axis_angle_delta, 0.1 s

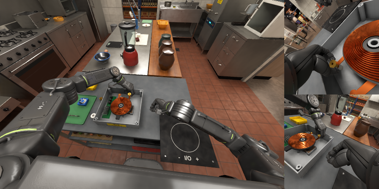R 399 -23 152, -6 43 -90, 99 16 1, 0, tips 13 36 102, 20 42 105, 4 41 105, -8 35 51, -18 34 46. L 566 147 60, 0 0 -100, 13 99 0, 21, tips 13 -22 104, 20 -55 105, 5 -56 105, -8 -34 55, -18 -33 50. Base. Head 6 52. Camera 130 8 624, 62 6 -78, 10 -99 0

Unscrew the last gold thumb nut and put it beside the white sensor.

right position: 0.0 0.0 0.0; thumb: 0.1 0.1 -0.1; index: 0.0 -0.2 -0.1; middle: 0.0 0.0 -0.1; ring: 0.0 0.0 0.0; little: 0.0 0.0 0.0
left position: 0.0 0.0 0.0; gripper: 0.6; thumb: 0.1 -1.1 -0.3; index: -0.1 0.3 -0.1; middle: 0.0 0.2 -0.1; ring: 0.0 0.0 -0.2; little: 0.0 0.0 -0.2
base: 0.0 0.0 0.0
